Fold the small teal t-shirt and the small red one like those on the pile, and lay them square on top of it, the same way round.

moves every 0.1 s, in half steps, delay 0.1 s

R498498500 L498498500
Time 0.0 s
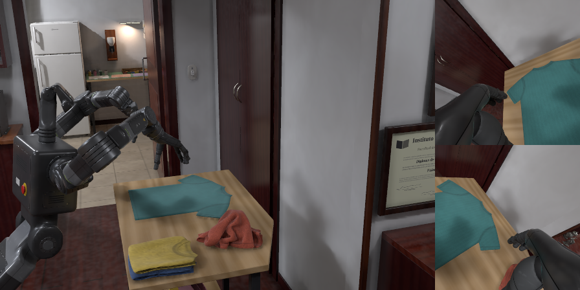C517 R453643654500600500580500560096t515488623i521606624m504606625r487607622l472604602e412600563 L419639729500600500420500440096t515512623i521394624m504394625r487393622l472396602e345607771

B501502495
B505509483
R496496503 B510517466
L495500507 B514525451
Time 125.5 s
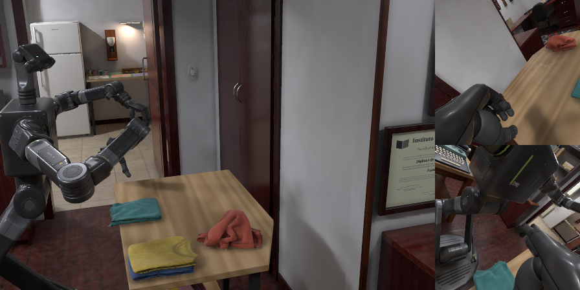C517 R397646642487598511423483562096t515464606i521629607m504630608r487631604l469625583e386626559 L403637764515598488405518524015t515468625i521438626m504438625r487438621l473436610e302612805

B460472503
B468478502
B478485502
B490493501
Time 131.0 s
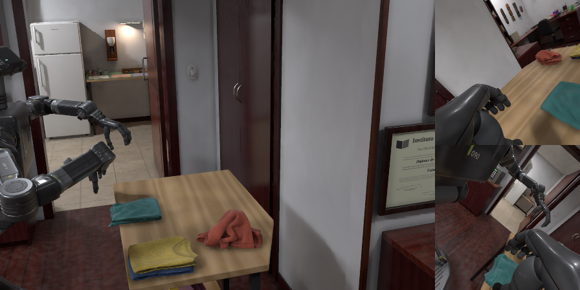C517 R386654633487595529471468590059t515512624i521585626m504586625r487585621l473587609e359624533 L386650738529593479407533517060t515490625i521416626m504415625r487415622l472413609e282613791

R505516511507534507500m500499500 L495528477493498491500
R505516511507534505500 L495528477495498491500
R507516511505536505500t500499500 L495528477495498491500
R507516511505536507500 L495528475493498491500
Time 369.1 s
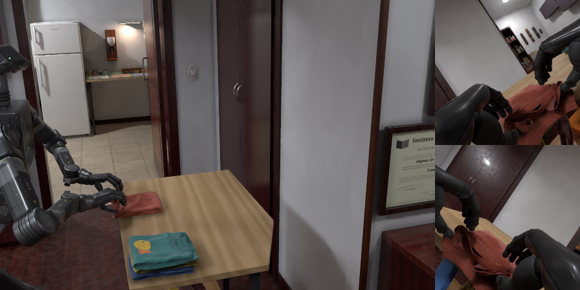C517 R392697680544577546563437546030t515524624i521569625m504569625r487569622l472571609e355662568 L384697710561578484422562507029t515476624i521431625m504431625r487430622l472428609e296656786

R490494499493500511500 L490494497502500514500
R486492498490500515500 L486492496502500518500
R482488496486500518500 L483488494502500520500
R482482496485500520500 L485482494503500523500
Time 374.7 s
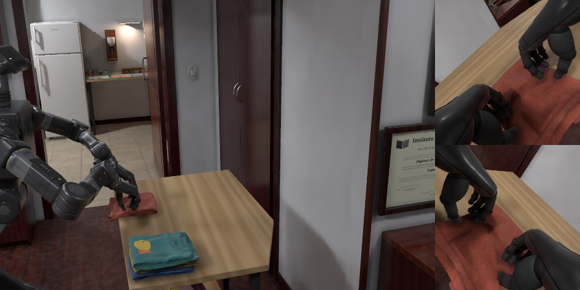C517 R402697682494599509580499560019t515530624i521564625m504564625r487559622l473561609e381647583 L394696713499599490400500509023t515472624i521434625m504434625r488439622l472437609e325642786

hold
Rr500509500
L500498500
hold
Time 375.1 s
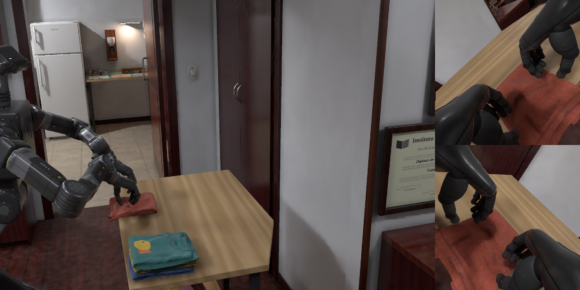C517 R402693682494599509580500560028t515525624i521569625m504569625r487568622l473571609e381646583 L394694713499599490400500509029t515475624i521431625m504432625r487431622l472429609e325641786

R491496495505502495500t500494500i500505500m500505500r500506500l500505500e495498489 L490496499499500494500t500506500i500494500m500493500r500493500l500493500
R475494489514504486500t500488500i500511500m500511500r500511500l500510500 L472494497496496479500t500512500i500489500m500488500r500488500l501489500
R463492485521504478500t500484500i500515500m500515500r500513500l500514500 L459492493494494469500t500516500i500484500m500484500r500486500l500484500
R458492485523504475500t500482500i500517500m500517500r500515500l500514499 L455490490492494467500t500518500i500483500m500483500r500484500l501487500
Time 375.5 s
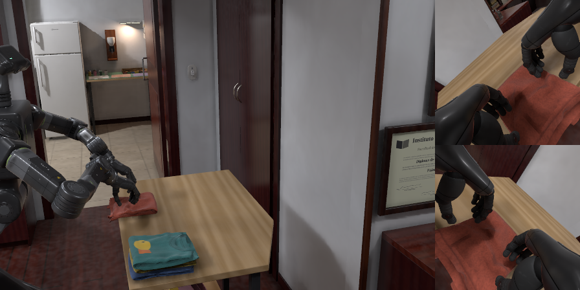C517 R399693681501599515581491558044t515517624i521577625m504577625r487577622l472579610e377648578 L391693712508599488401509507046t515483624i521423625m504423625r487422622l473420609e319644788

R460492485523506475500t500487500i500513500m500513500r500513500l500510499 L457492491492496467500i500488500r500487500l501492499
R463494485523506475500t500492500 L461496493492494467500r500492500l501497499
R465498486523506475500l500503499 L463498493492494467500l499496499e437526502
R467502488523506473500l500502499 L465502494492496465500l499498499e438526496
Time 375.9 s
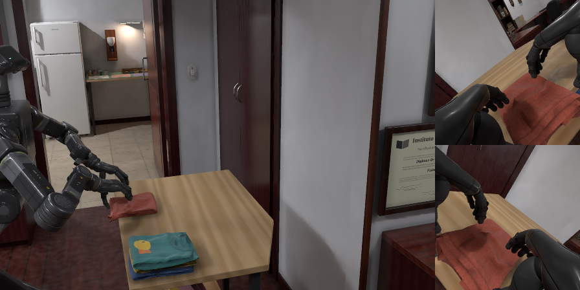C517 R392691678519593531579467551075t515502624i521592625m504592625r487592622l472592608e365655570 L383691711532593484406533502075t515498624i521408625m504408625r487407622l473409608e306650789

R471506490521504472500l500502499 L467506492494496465500l500498500e440528493
R473512491520504472500 L468512494496496467500l500499500
R475514489520504472500 L474514495496496467500l500500501
R477516489521504472500e445524485 L476518497496496465500l500499500
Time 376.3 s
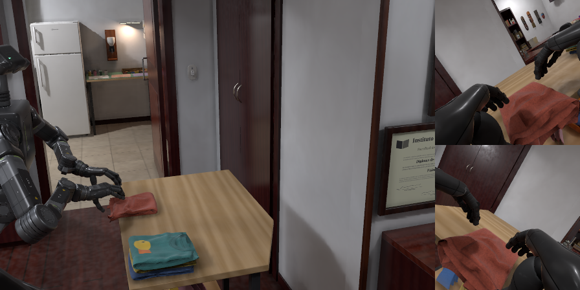C517 R386692676538582544572445542076t515501624i521592625m504593625r487592622l473591609e352661565 L377692709554582482417555498076t515499624i521408625m504408625r487407622l472406607e294656787

R477516491521504472500 L476516495494496465500
R477518493521504472500 L476518495496496465500l500499500
R479520493520502472500 L478518495496496465500
R483522494520502472500 L480520496496498465500
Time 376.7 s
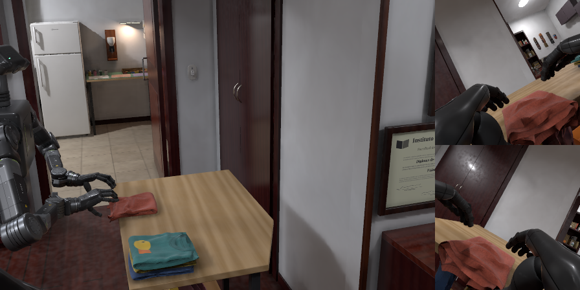C517 R382695675554565554560426529076t515501624i521592625m504593625r487592622l473591609e343666564 L373695708574565482433574494076t515499624i521408625m504408625r487407622l472406607e285661782

R486522496518504472500 L484522496498498466500
R488524497516504470500 L488526497502496466500
R492526497514504467500 L492528497504496466500
R494530497512502467500 L496528498506496466500
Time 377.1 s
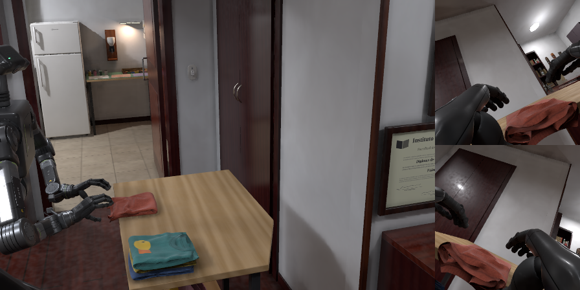C517 R379699674567545560543412518076t515501624i521592625m504593625r487592622l473591609e339671569 L370700707588545484454588493076t515499624i521408625m504408625r487407622l473407608e284668776

R496530500512502469500 L496530498506496466500
R496530500512504469500 L496530498504498466500
R496530500514504469500 L496530500504498466500
R496532500514504469500 L498530500504496466500
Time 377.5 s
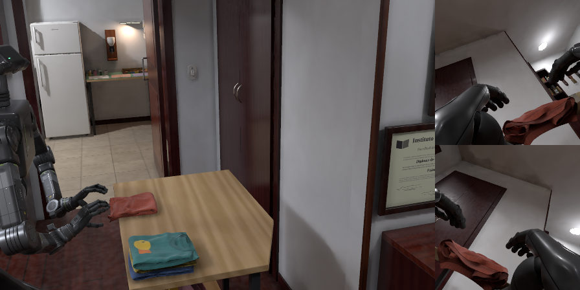C517 R378705673576522561522403508076t515501624i521592625m504593625r487592622l473591609e338677578 L369705707597522487477597496076t515499624i521408625m504408625r487407622l473407608e288674767

R498524500509502475500 L498524500503496474500
L500512498
R504502500
hold
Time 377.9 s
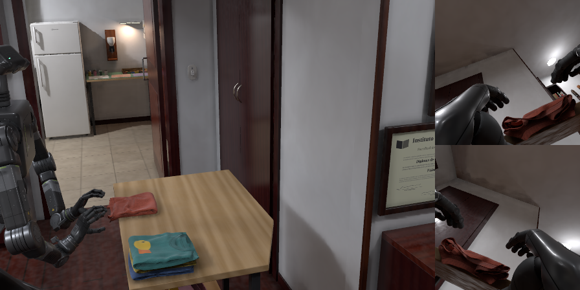C517 R377708673579508561508400502076t515501624i521592625m504593625r487592622l473591609e337680584 L368708707599507489492600497076t515499624i521408625m504408625r487407622l473407608e290678762

R502500500
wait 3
L504500502
hold
hold
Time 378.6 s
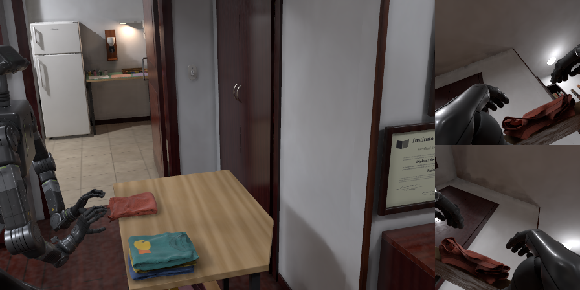C517 R377708673579508561508400503076t515501624i521592625m504593625r487592622l473591609e337680584 L368709707599508489492600497076t515499624i521408625m504408625r487407622l473407608e290678762

hold
R512502503 L516502504
R522504505 L531504510
R533504508 L541504511
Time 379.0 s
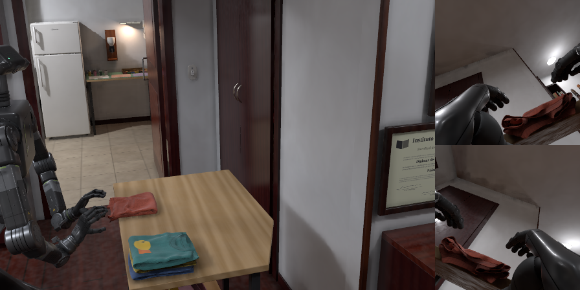C517 R379709674579508561508400503076t515501624i521592625m504593625r487592622l473591609e338680585 L371709708599508489492600498076t515499624i521408625m504408625r487407622l473407608e292678762

R539504509 L543504511
R537502511 L539502509
R533500510 L533500508
R527496507 L527496507
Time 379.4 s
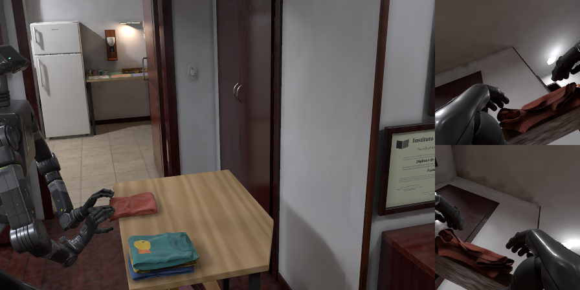C517 R387709676579508561508400503076t515501624i521592625m504593625r487592622l473591609e341680588 L379710710599508489492600497076t515499624i521408625m504408625r487407622l473407608e296678761

R520496504 L519496506
R512496501 L510496503
L504498500
hold
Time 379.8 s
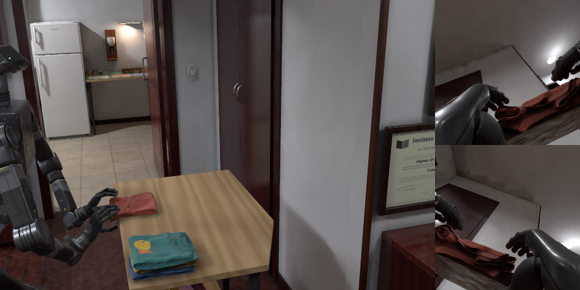C517 R389709677579508561508400503076t515501624i521592625m504593625r487592622l473591609e342680588 L382709711599508489492600497076t515499624i521408625m504408625r487407622l473407608e297678761

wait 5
R500498500t500506500i500495500m500495500r500496500l500495501 L500498500t500493500i500506500m500505500r500504500l500505501
R500496500l500495501 L498496500
R500496500t500506500i500495500m500495500r500496500l499497500 L498494500t500493500i500506500m500505500r500504500l500506501
R500496500t500505500i500495500m500495500r500496500l499501499 L500494500t500494500i500506500m500505500r500505500l499501499
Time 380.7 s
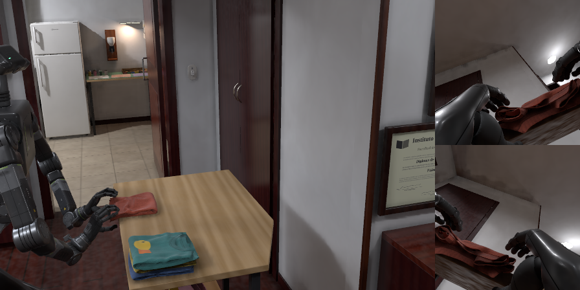C517 R389708677579508561508400503066t515507624i521587625m504588625r487589622l474583611e342679588 L381708711599508489492600497064t515492624i521414625m504413625r487411622l473415610e297678761

R500494500t500505500i500495500m500495500r500496500l499503498 Lt500494500i500506500m500505500l499499499
Rt500505500i500495500m500495500r500496500l499504498 L500496500i500505500m500505500r500505500l499497498
R500494500t500505500i500495500m500495500r500495500l499508498 L500494500t500495500i500505500m500505500r500505500l499497498
Rt500504500i500495500m500495500r500495500 L500494500i500505500m500505500r500505500l499496498
